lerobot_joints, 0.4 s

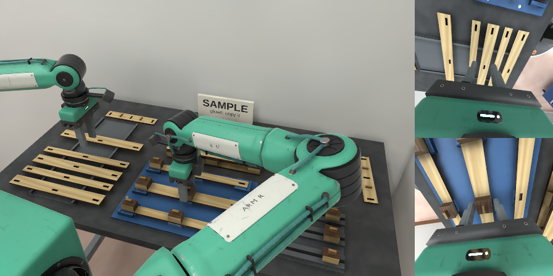R joints 100 31 -108 106 -85 76 -23, 546 -104 37, 0 0 -100, 99 11 0, 45. L joints 98 47 -91 111 96 -92 -20, 542 206 128, 0 0 -100, -99 -11 0, 34. Torso joints 547. Base. Camera -53 -440 731, 73 33 -60, 40 -91 -1
{"right_j1.pos": 99.7, "right_j2.pos": 31.3, "right_j3.pos": -107.6, "right_j4.pos": 106.0, "right_j5.pos": -85.4, "right_j6.pos": 75.8, "right_j7.pos": -23.2, "right_grip.pos": 41, "left_j1.pos": 97.9, "left_j2.pos": 46.9, "left_j3.pos": -91.5, "left_j4.pos": 110.6, "left_j5.pos": 96.2, "left_j6.pos": -91.7, "left_j7.pos": -19.9, "left_grip.pos": 31, "t1.pos": 547.4, "forward.pos": 0.0, "left.pos": 0.0, "turn_left.pos": 0.0}

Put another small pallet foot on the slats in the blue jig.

{"right_j1.pos": 100.5, "right_j2.pos": 31.5, "right_j3.pos": -107.0, "right_j4.pos": 106.1, "right_j5.pos": -84.6, "right_j6.pos": 76.7, "right_j7.pos": -23.4, "right_grip.pos": 41, "left_j1.pos": 97.9, "left_j2.pos": 47.0, "left_j3.pos": -91.4, "left_j4.pos": 110.7, "left_j5.pos": 96.2, "left_j6.pos": -91.7, "left_j7.pos": -19.9, "left_grip.pos": 31, "t1.pos": 547.6, "forward.pos": 0.0, "left.pos": 0.0, "turn_left.pos": 0.0}
